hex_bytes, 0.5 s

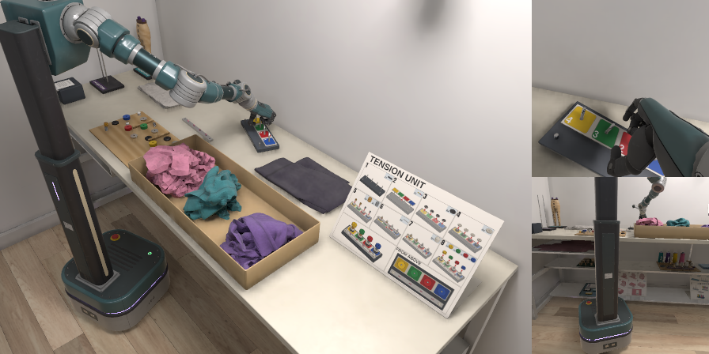R -20 976 1668, -6 98 17, 95 0 32, 30, tips 16 16 108, 16 79 108, 6 43 74, -10 41 66, -21 39 59. Base. Camera 1827, 0 60 80, 100 0 0

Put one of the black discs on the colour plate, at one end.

81C7F87568037FC7E3AD8800800800800800800800800800800800800800800800800800800
